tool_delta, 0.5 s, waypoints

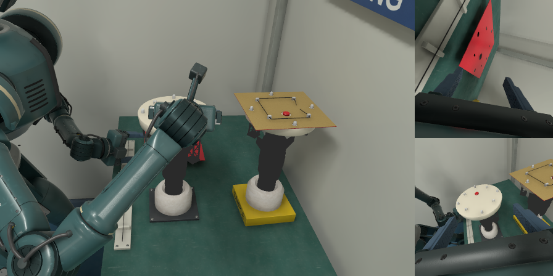R -18 370 679, -1 40 91, 100 0 1, 110. L -186 708 1029, 69 35 63, 27 -94 23, 80. Base. Camera 1505, 4 54 84, 100 -7 0

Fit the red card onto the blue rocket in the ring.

R500500500 L501475544500502499500 B500500500
